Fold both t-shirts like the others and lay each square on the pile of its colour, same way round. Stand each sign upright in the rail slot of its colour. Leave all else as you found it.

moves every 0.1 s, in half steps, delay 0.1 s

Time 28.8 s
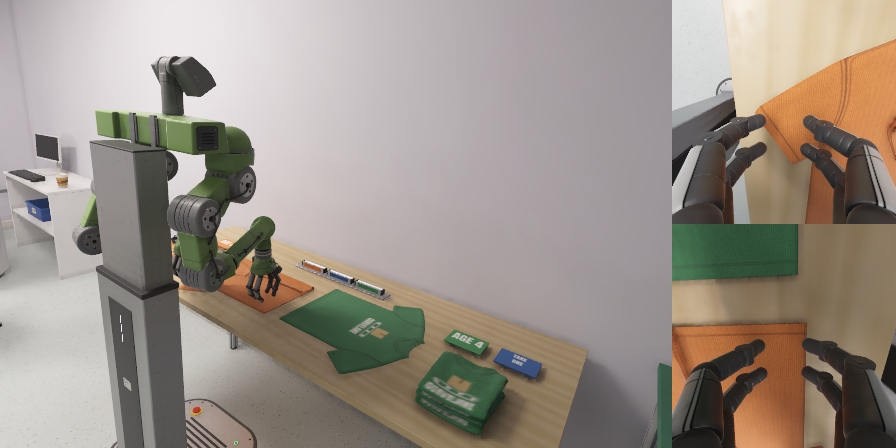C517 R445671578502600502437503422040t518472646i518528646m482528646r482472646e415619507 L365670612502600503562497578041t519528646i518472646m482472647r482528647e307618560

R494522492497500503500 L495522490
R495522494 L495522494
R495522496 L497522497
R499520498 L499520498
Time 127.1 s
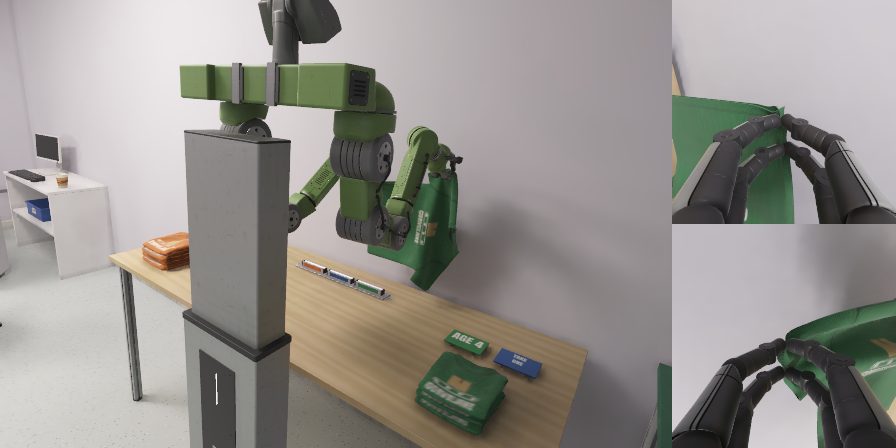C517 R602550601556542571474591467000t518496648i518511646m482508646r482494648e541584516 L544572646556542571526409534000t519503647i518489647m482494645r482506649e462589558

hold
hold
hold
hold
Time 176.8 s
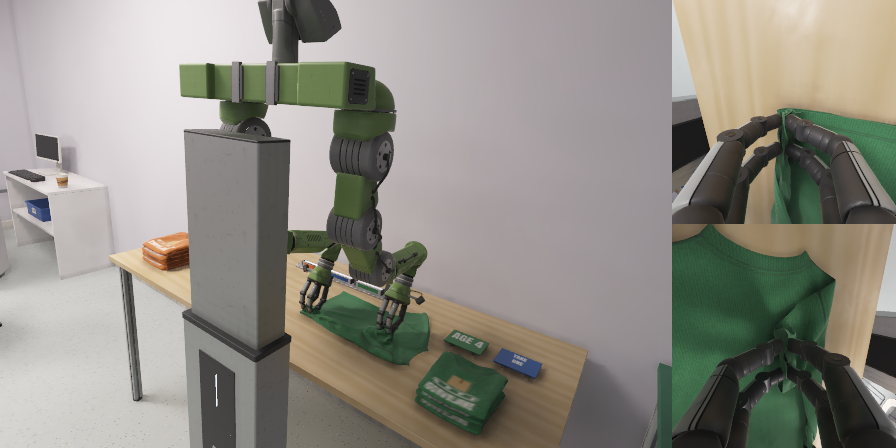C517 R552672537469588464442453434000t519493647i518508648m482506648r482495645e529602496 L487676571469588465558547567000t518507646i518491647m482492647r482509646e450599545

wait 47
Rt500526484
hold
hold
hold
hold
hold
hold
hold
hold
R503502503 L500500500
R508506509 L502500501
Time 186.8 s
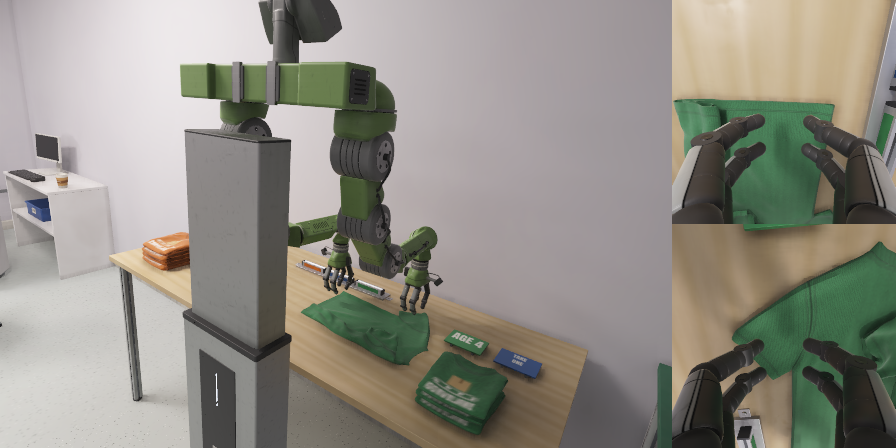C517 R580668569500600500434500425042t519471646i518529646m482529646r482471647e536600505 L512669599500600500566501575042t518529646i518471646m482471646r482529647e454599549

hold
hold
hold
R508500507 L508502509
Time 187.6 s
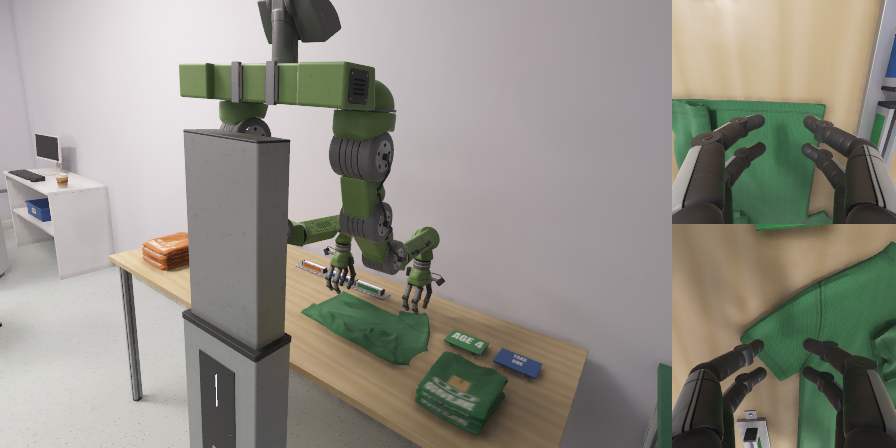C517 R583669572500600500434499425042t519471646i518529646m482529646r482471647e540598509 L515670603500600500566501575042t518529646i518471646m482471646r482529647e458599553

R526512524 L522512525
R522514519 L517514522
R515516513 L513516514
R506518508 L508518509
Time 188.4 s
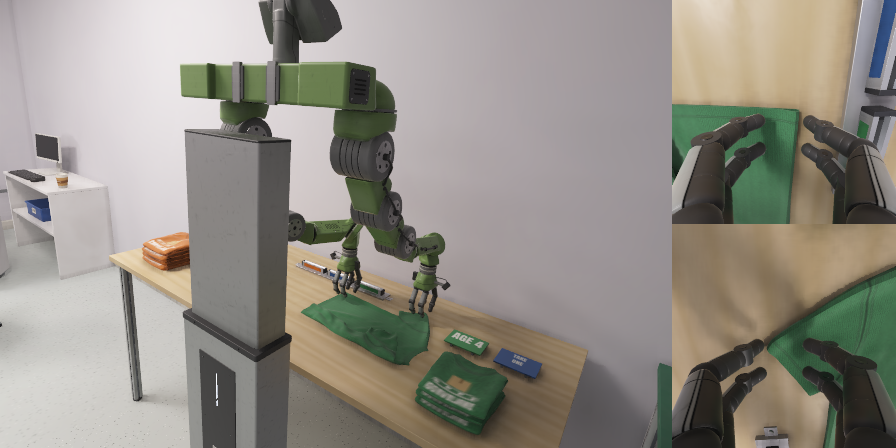C517 R591677579500600499434499425042t519471646i518529646m482529646r482471647e548590519 L522677610500600499566500575042t518529646i518471646m482471646r482529647e465597560

R499514498 L499516498
R499506498
L499502498
hold
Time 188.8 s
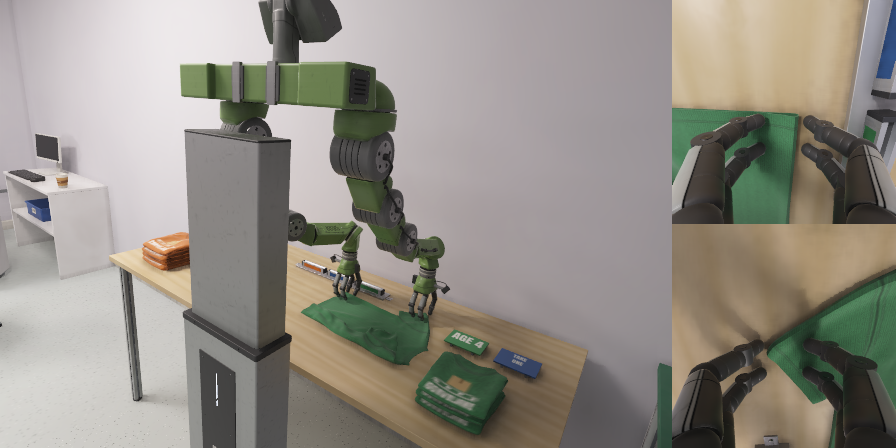C517 R591680579500600500434500425042t519471646i518529646m482529646r482471647e549589521 L522680610500600500566500575042t518529646i518471646m482471646r482529647e466597561

hold
R497502497t500505500i500496500m500496500r500505500 L497504497t500495500i500504500m500505500r500495500
R495504494 L495506496
R495504494i500496500m500496500r500505500 L493506494t500495500r500495500
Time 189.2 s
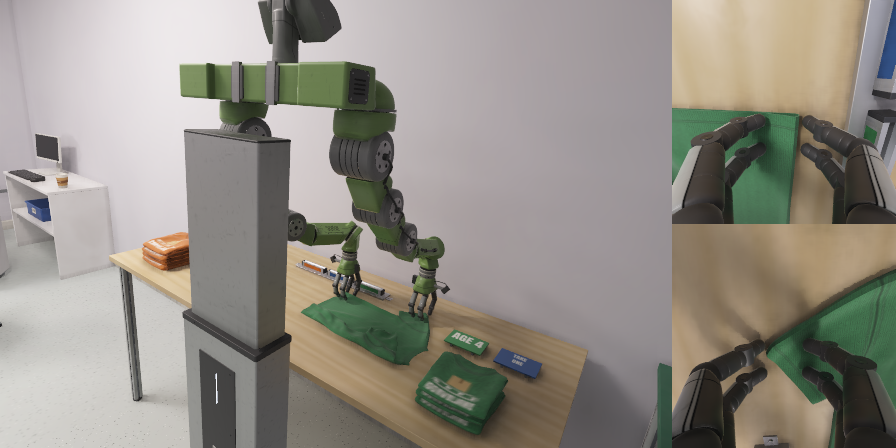C517 R591680579500600500434500425039t519473646i518528646m482528646r482473647e549589521 L522680610500600500566500575038t518526646i518472646m482472646r482527647e466597561

R495504494t500505500i500496500m500496500r500505500 L493504494t500495500i500504501m500504500r500495500
R495504494i500496500m500496500r500505500 L495504494t500495500i500503501m500504500r500495500
R495504494t500505500i500496501m500496501r500505500 L495504496t500495500i500503501m500504501r500495500
R495504494t500505500r500505500 L495504494t500495500i500504500r500495500
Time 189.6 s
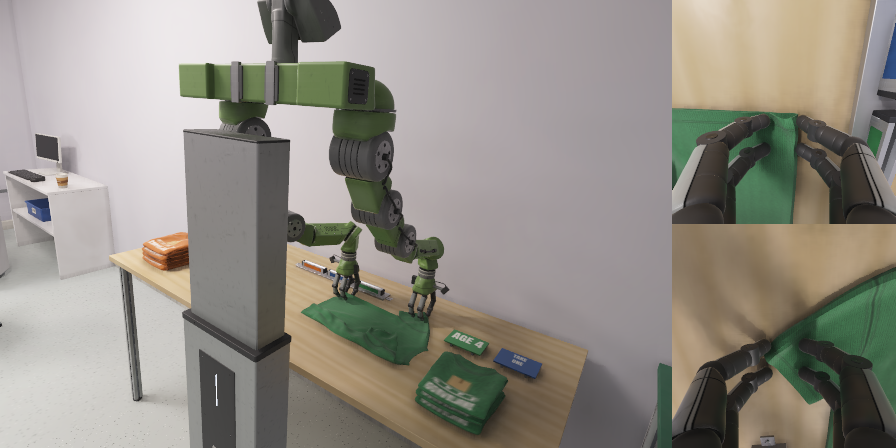C517 R590680578500600500434500425029t519479646i518524646m482524646r482479647e548590520 L521680609500600500566500575027t518520646i518477646m482477646r482521647e466597560

R495504494i500496501m500496501r500505500 L495506494t500495500m500504500r500495500
R495504494t500505500i500496500m500495500r500505500 L493506494t500495500i500504500m500505500r500495500
R495504494t500505500i500495500m500495500r500505500 Lt500495500r500495500
R495504494i500495500m500495500r500505500 L495504494t500495500i500503501m500504500r500495500
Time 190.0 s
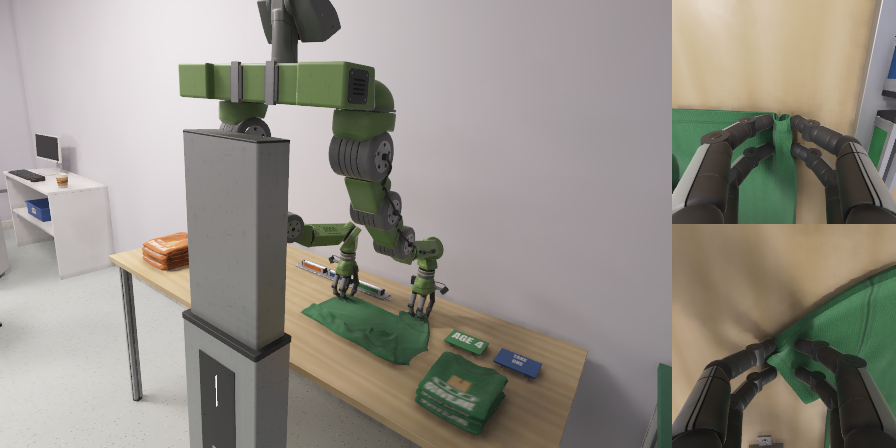C517 R589680577500600500434499425019t519485646i518519646m482519646r482484647e547591519 L520680608500600500566500575016t518514646i518481646m482482646r482516647e465598559

R495504494t500505500m500496500r500505500 L495504494t500495500i500503501m500504501r500495500
R495504494t500505500i500496500m500496500r500505500 L493504494t500495500i500503501r500495500
R495504494i500496500m500496500r500505500 Lt500495500i500504501m500504501r500495500
R495504494t500505500r500505500 L495506496t500495500i500504501m500505500r500495500
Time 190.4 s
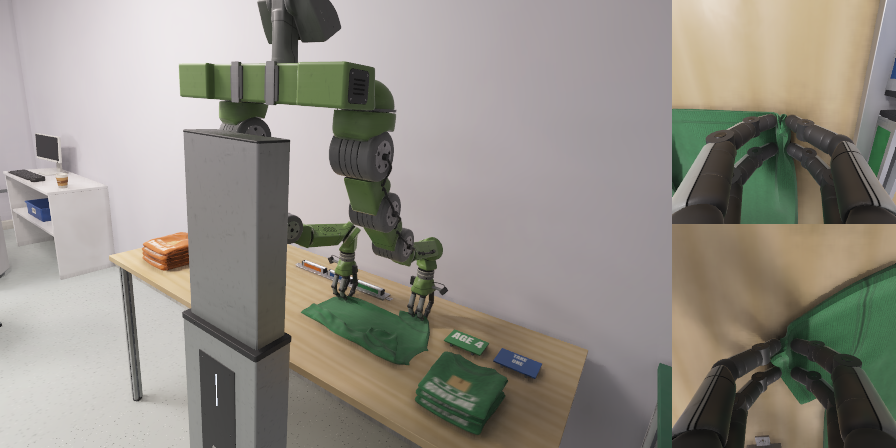C517 R588680577500600500434500425008t519491646i518515646m482514646r482490647e546593517 L520680608500600500566500575007t518508647i518485646m482486647r482510647e464598558

Rt500505500i500497501m500497501r500505500 Lt500495500i500504500m500505500r500494500
Rt500505500i500497501m500497501r500506500 Lt500495500i500505500m500506500r500494500
Rt500505500i500497501m500497501r500506500 Lt500495500i500505500m500506500r500493499
Rt500506499i500495500m500495500r500506499 Lt500497499i500502500m500503499r500495498
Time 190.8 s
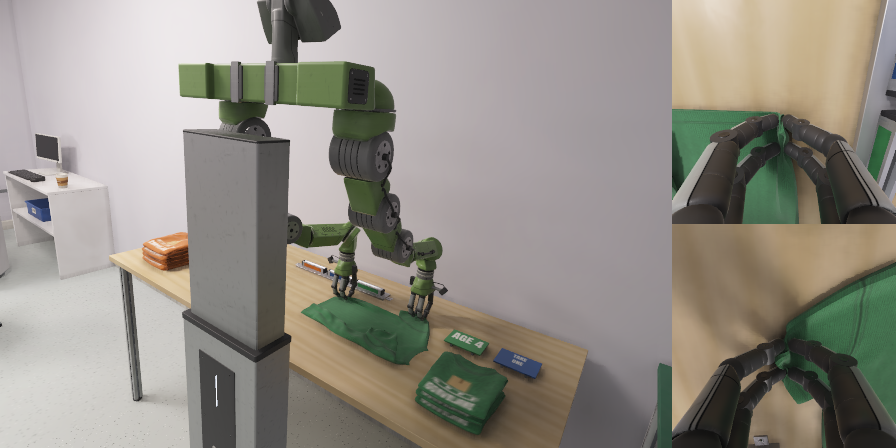C517 R588680576500600500434500425002t519494647i518512647m482511647r482495647e546593517 L520680608500600500566500575002t518505648i518487647m482489647r482508648e463598558

Ri500499500m500495500 Lt500487493i500517493m500518492r500481490
Rt500503499m500497500 Lt500477486i500530483m500531482r500468480
Rt500512494i500485493m500485493r500517491 Lt500472482i500538476m500538475r500461472
Rt500521488i500471485m500473485r500530482
Rt500528482i500462477m500464476r500538472 L497506497r500461473
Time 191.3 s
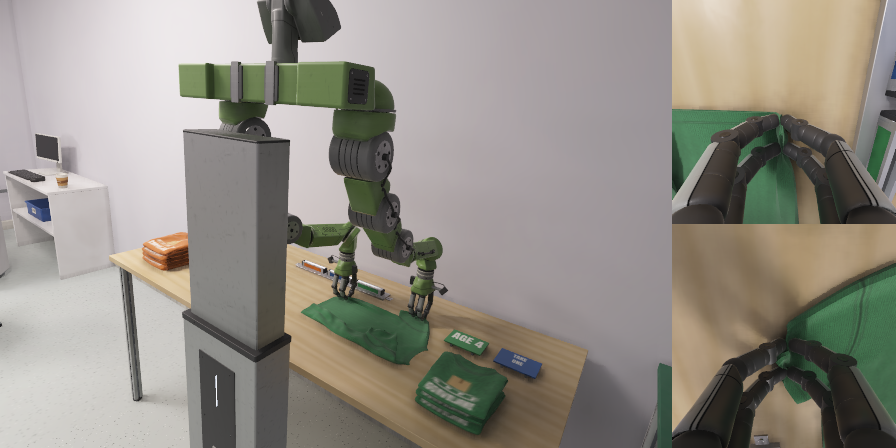C517 R588680576500600500434500425000t519496648i518512647m482510647r482496648e546593517 L520680608500600500566500575000t518503647i518488646m482490647r482506648e463598558

Li500537477
Rm500467478r500534474
hold
R499504498
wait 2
R499500498 L497504497
R497492495 L497500497
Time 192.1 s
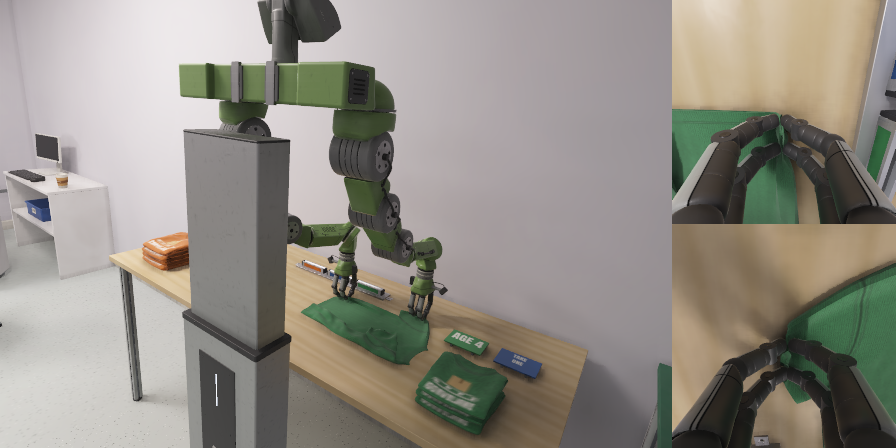C517 R588680576500600500434500425000t519497647i518512646m482508646r482499646e546593517 L520680608500600500566500575000t518503647i518488646m482490647r482506648e463599558

R497484495 L495496496
R495478494 L495492494
R493474494 L495490494
R490472491 L495488494
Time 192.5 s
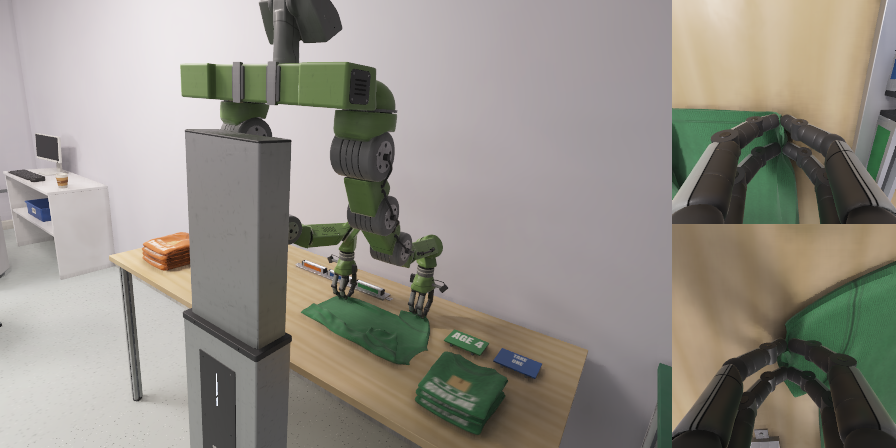C517 R588677576500600500434500425000t519497647i518512646m482508646r482499646e544595515 L519679607500600500566500575000t518503647i518488646m482490647r482506648e463599557

R490470491 L495488496
R491470489501500498500i500463477 L497488497502500499500
R489468486502500499500 L497490497
R486466483502502499500 L495490494502500499500
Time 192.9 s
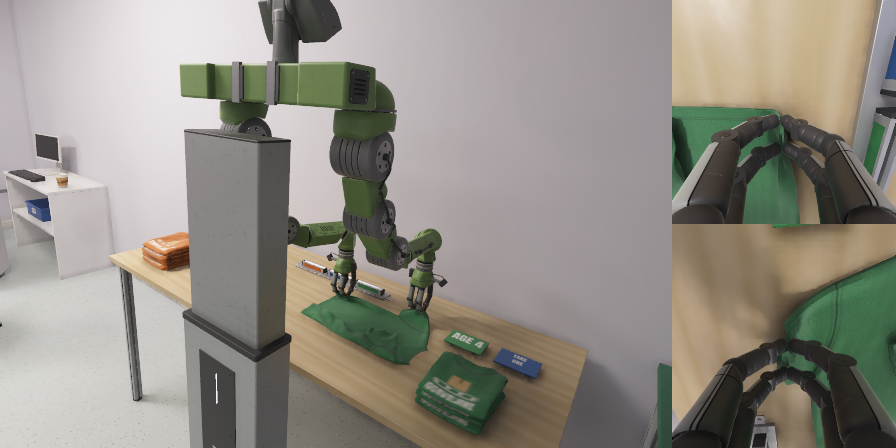C517 R586671574501600501434501425000t519497647i518512646m482508646r482499646e541597511 L519677607501600501566499575000t518503647i518488646m482490647r482506648e461599556

R481464480503500497500 L495488494503500497500
R478462477503500497500 L494490492503500497500
R476466474503500497500 L492490491503500497500
R476472474503500497500 L490492491506500495500
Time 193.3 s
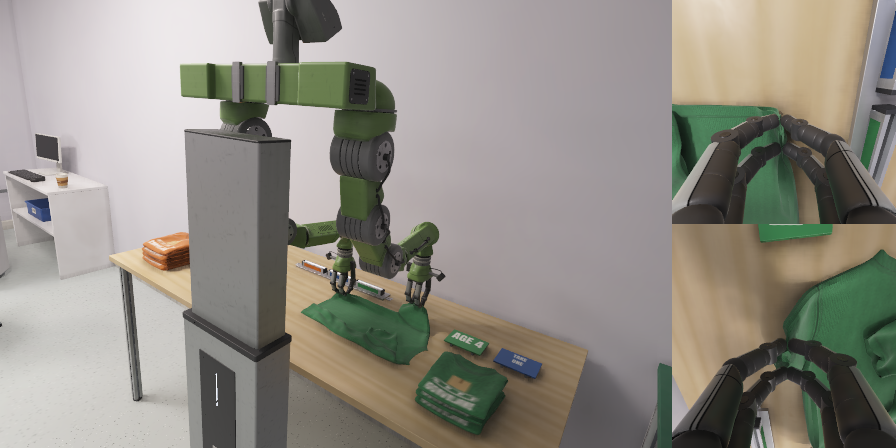C517 R582663570503600504434505425000t519497647i518512646m482508646r482499646e537600505 L518675606503600503566496575000t518503647i518488646m482490647r482506648e459600554

R473478471506500495500 L492492491508500494500
R472482469508500494500 L491494489509500492500
R467484463509500492500 L489494488509500490500
R466486461509500490500 L487494486511500491500
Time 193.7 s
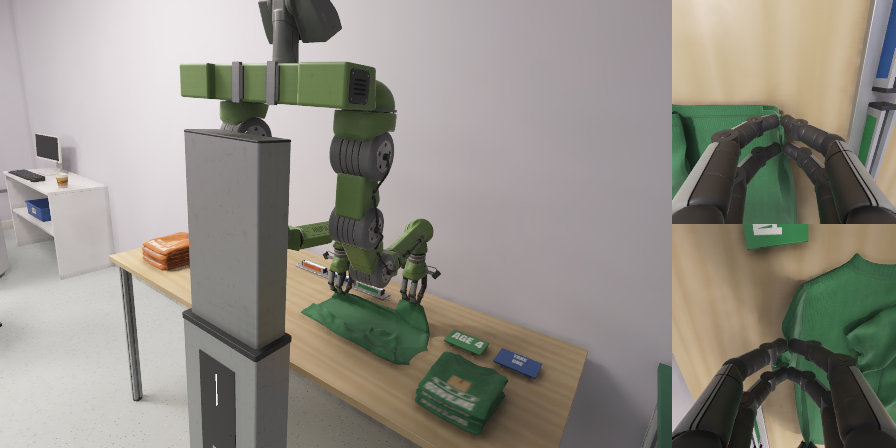C517 R577658564507599509434511425000t519497647i518512646m482508646r482499646e530603496 L516674604507599508566489575000t518503647i518488646m482490647r482506648e454601549

R464488460509500490500 L486494485511500491500
R466492461511500491500 L486496485511500491500
R466498461511500491500 L487498486511500491500
R467504463511500491500 L489500486511500491500
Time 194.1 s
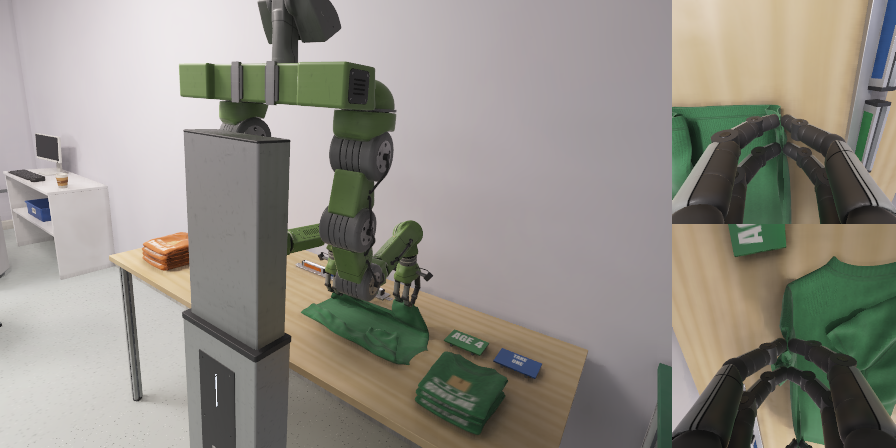C517 R570656555515598516435522427000t519497647i518512646m482508646r482499646e521606483 L514672601514598516565479573000t518503647i518488646m482490647r482506648e447603543

R467512465511500491500 L489502488512500489500
R469518464512500489500 L489504488512500487500m500537476
R469522464512500489500 L489506488514500487500
R468524466514500489500 L489506486514500489500
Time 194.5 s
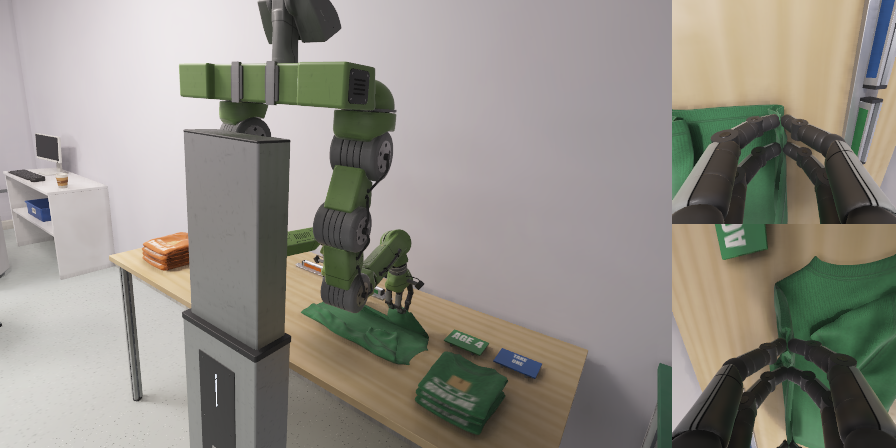C517 R563659548522595524438533429000t519497647i518512646m482508646r482499646e512607469 L512673599522595524562467571000t518503647i518488646m482490646r482506648e440605537

R472526469514500489500 L489504488512500489500
R474526469512500489500 L491504489512500489500
R475524472511500491500 L490504491511500491500
R478522475511500491500 L492504491509500492500
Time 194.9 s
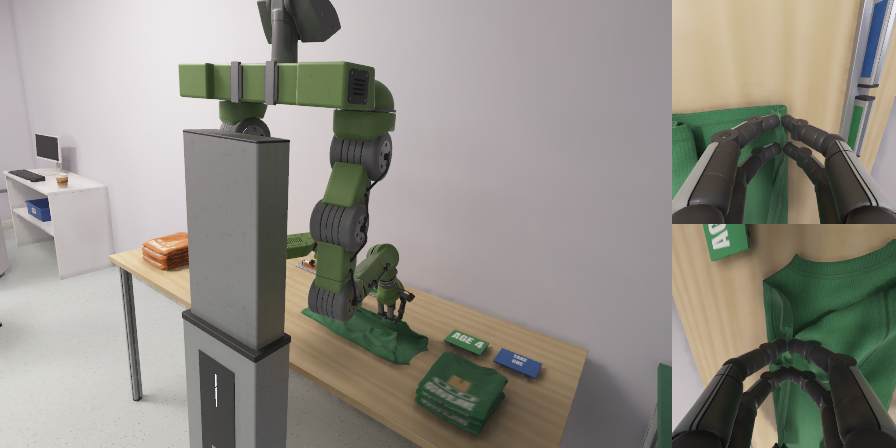C517 R558664542529590532440543432000t519497647i518512646m482508646r482499646e505606455 L510674597529590532560457568000t518503647i518488646m482490646r482507648e433605531

R480522477511500493500 L492506491509500492500
R481520480509498492500 L494506492509500492500
R483520480506500493500 L493504494509500492500
R486518483506500493500 L493504494508500494500
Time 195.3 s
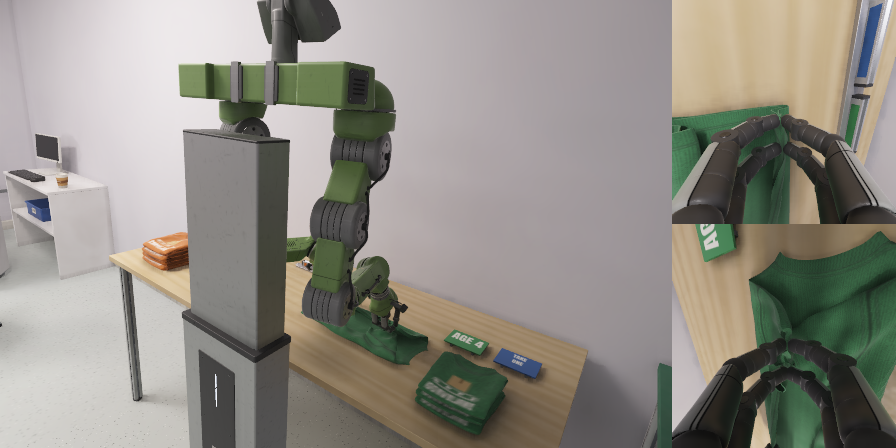C517 R554668538534586538443551435000t519497647i518512646m482508646r482499646e502603445 L509675596533586538557450565000t518503647i518488646m482490646r482507648e428605528

R487518486508500494500 L495506494506500493500
R489516488507500496500 L497504495506500493500
R490512491 L497504497
R495504494
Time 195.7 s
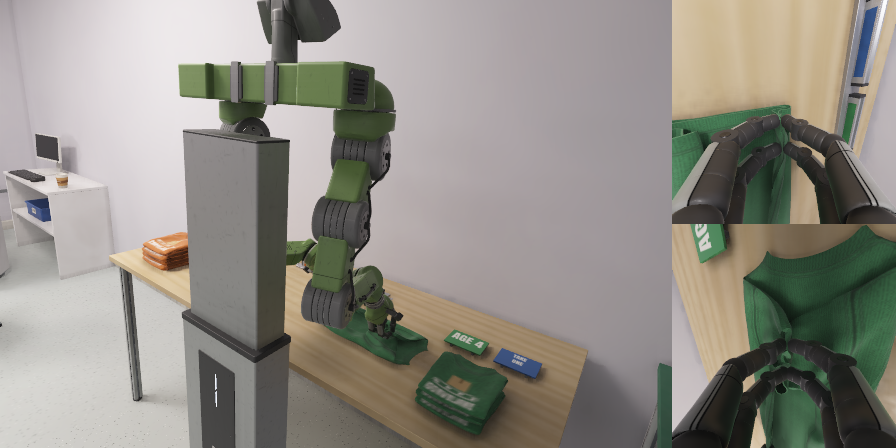C517 R552672535537583542445556438000t519496647i518512646m482508646r482499646e502601440 L508676595537583542555444563000t518503647i518488646m482490646r482507648e425605526

hold
hold
hold
R500500500501500498500
hold
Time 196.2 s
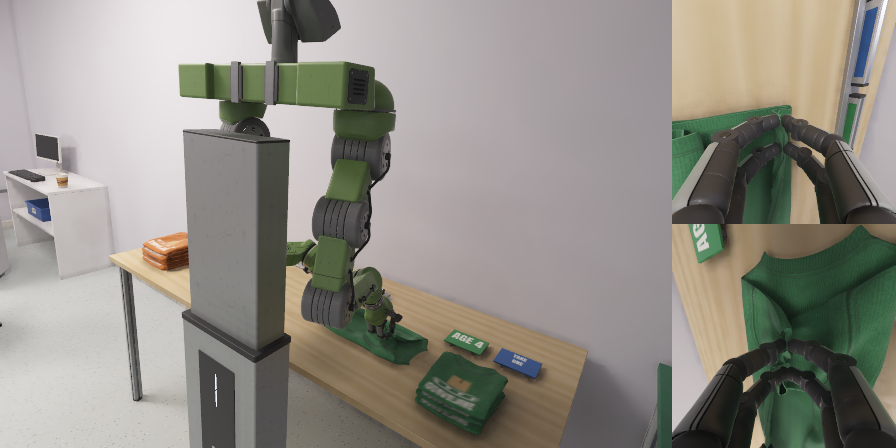C517 R551672535537583542445556438000t519496647i518512646m482508646r482499646e502601439 L508676595537583542555444562000t518503647i518488646m482490646r482507648e424605526

hold
hold
R495502494 L498500499
R492504491
